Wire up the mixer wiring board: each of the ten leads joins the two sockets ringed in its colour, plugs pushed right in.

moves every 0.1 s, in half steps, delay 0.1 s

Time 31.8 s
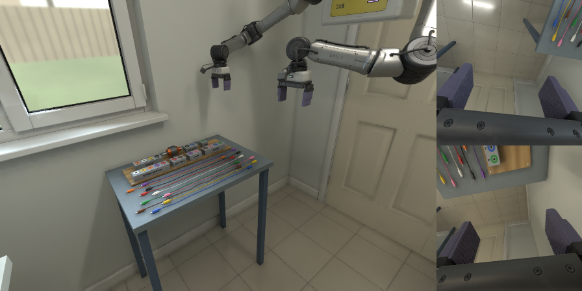C525 R501560554500600500441500581094e551493615 L566556450500600500441500581094e640521416

hold
B500499502
B500498509
B500495519
B500492528
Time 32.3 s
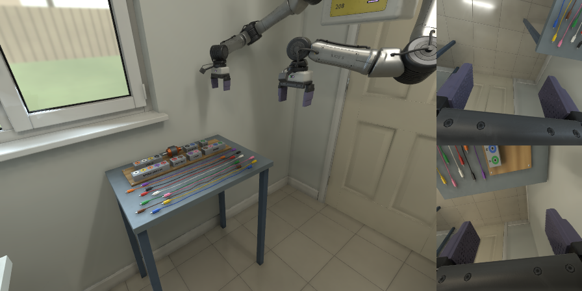C525 R500560550500600500439500579094e548493613 L567556448500600500439500580094e642521416

B500489537
B499487546
B498484554
B498482561
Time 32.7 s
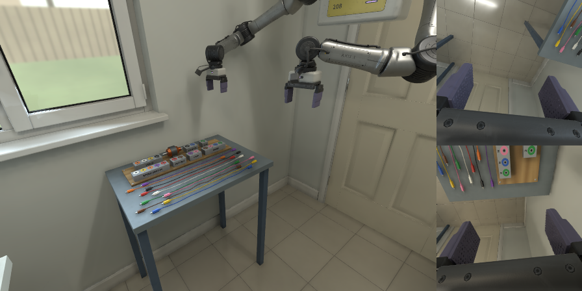C525 R494560535500600500430500571094e534494603 L574556442500600500430500571094e652521420

B497479567
B496478573
B494476577
B492475581
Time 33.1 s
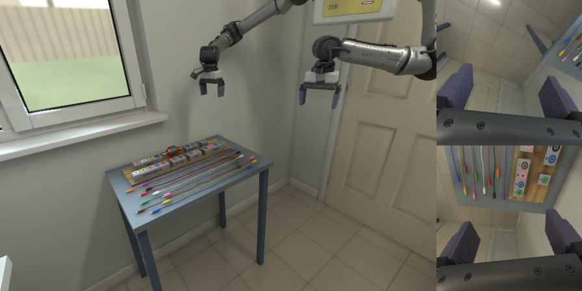C525 R489560509500600500416500555094e514494584 L587556435500600500417500555094e668521430

B490475583
B489475585
B488476585
B486477584
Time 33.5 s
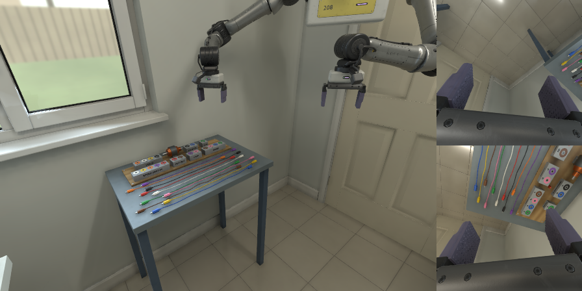C525 R492560480500600500406500533094e498494560 L605556432500600500406500533094e685521447

B485478582
B484480579
B484482576
B485485571
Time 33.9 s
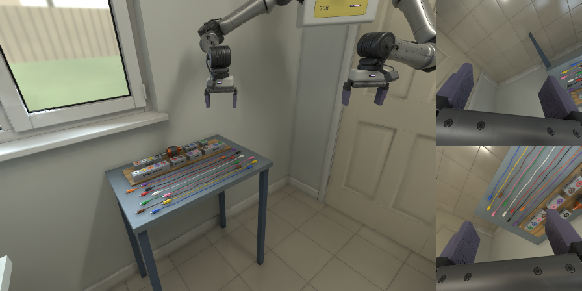C525 R505560454500600500400500507094e491494535 L627556437500600500400500508094e699521468

B485487565
B486489558
B488491550
B490493542
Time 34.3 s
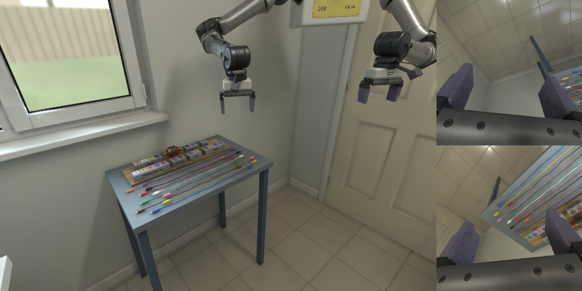C525 R517560441500600500400500493094e491494516 L639556442500600500400500493094e707521487

B492495533
B494497524
B496498515
hold
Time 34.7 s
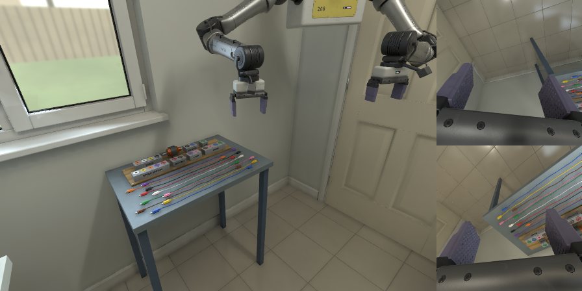C525 R524560436500600500401500485094e492494508 L646556446500600500401500485094e710521496

hold
hold
hold
hold
hold
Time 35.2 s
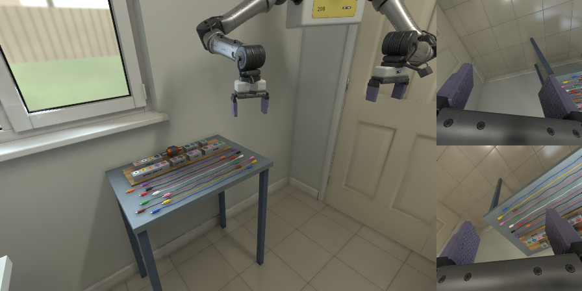C525 R524560436500600500401500485094e492493508 L646556446500600500401500485094e710521496

R498496496498502500500
R495488484496504500500
R491478469492506499500
R486464453488510501500e507506493
R479450440482516500500e507506491
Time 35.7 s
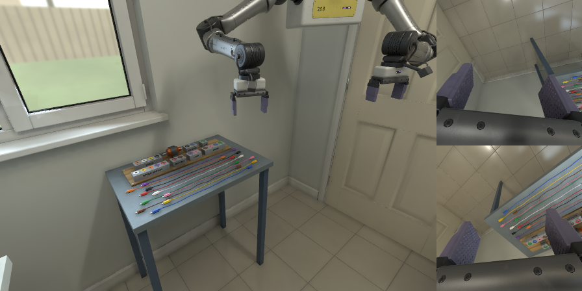C525 R522556431500600496401500488094e493494507 L646556446500600500401500485094e710521496

R472438431478520498500e507504487
R462426423476524498500e509504483
R455412418472526496500e512506481
R447400417470532493500e512504479
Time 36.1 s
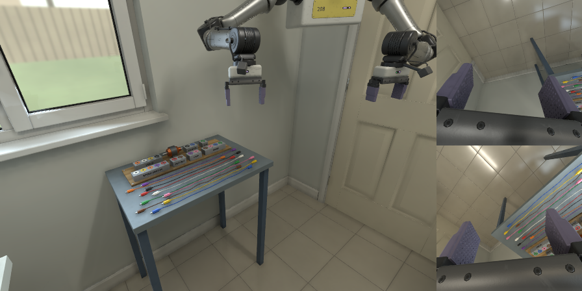C525 R516543416500598480400500504094e495495504 L646556446500600500401500485094e710521496

R434390422469536491500e514504477
R426382430467538489500e514502475
R417380439467542487500e516504473
R408380452467546483500e516502471
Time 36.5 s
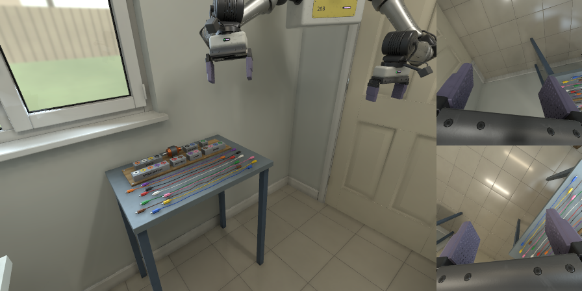C525 R502519400499591459405511528094e498495498 L646556446500600500401500485094e710521496

R400384468468548477500e517502469
R395390483468548471500e519500469
R392406497471548467500e521500470
R393422509473548464500e521498470
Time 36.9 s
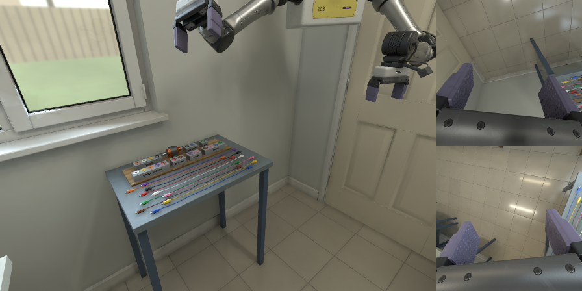C525 R481495395497580440424537553094e502495492 L646556446500600500401500485094e710521496

R396442519475548460500e521500470
R405462528476546454500e523500470
R415484533478542450500e523500470
R427504532480538448500e523498470
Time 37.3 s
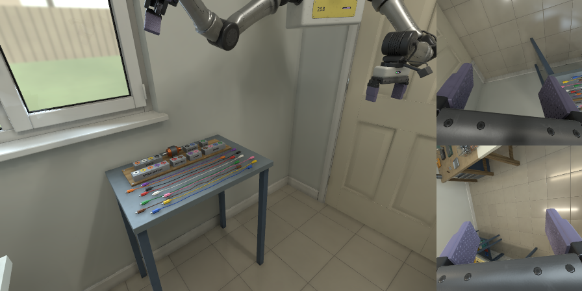C525 R460484399498569427460566564094e506494485 L646556446500600500401500485094e710521496

R441522529484532447500e525496468
R458534523487528445500e525494468
R473546516487524443500e524496472
R489552509489520445500e524496472
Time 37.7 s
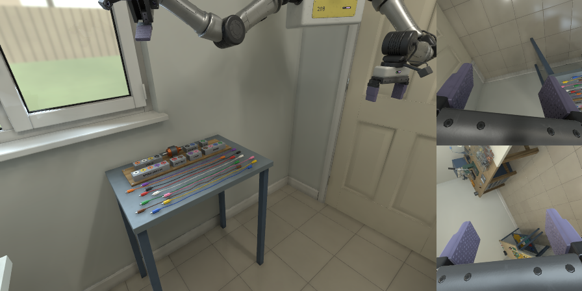C525 R448489405507559419504580559094e511493479 L646556446500600500401500485094e710521496

R504554500490514447500e524494474
R515552493490510449500e524494474
R525550486492508451500e522496476
R532546483494504457500e522496480
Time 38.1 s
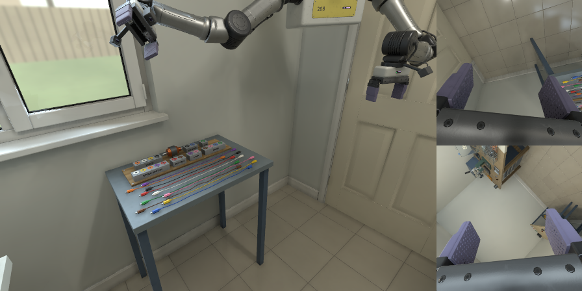C525 R449500405520547414540576551094e516492474 L646556446500600500401500485094e710521496

R534540481493502461500e520494482
R536532479493500465500e518494481
R536526479495500469500e517494483
R532520483496498476500e513494487
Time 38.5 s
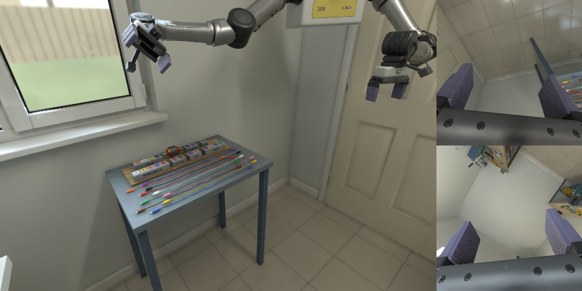C525 R457508400531535412561564547094e519491470 L646556446500600500401500485094e710521496

R525514484498498480500e509496491
R519510488497498486500e506498495
R513506493499500492500e504498494
hold
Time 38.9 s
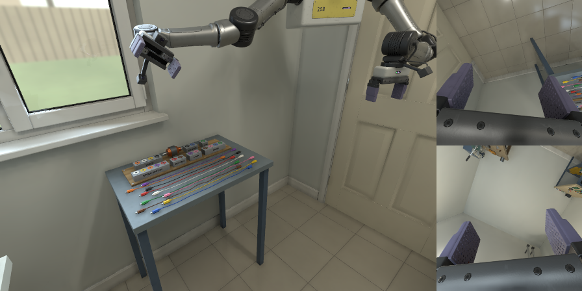C525 R462511397536529411568557546094e521490468 L646556446500600500401500485094e710521496

hold
hold
R500500500
R500504500 L500504500
R500512500e498510500 L500510500e500512500
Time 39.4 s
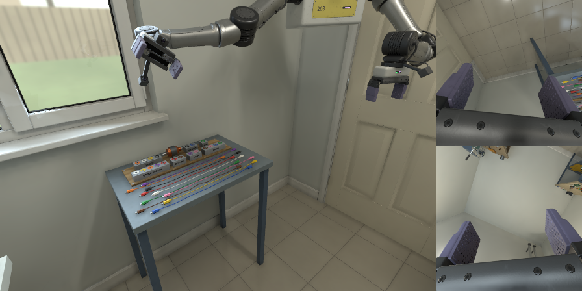C525 R462511397536529411569556546094e521491468 L646556446500600500401500485094e710521496

R500518500e498520500 L500518500e500520500
R500524500e500526500 L500524500e500528498
R500530500e500530500 L500530500e500532498
R500536500e500538500 L500538500e500538500
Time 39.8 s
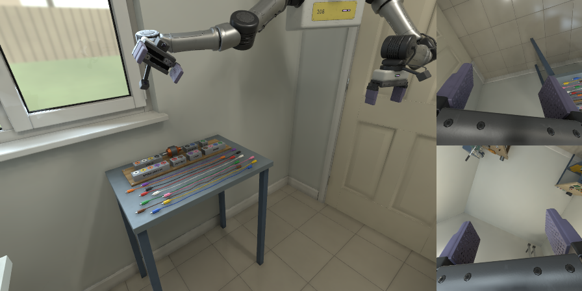C525 R462516397536529411569556546094e521496468 L646560446500600500401500485094e710526496

R500542500e498542502 L500544500e500542500
R500550500e498544502 L500548500e500544502
R500552500e498544504 L500550500e500544502
R500546500e498542502 L500546500e500542502
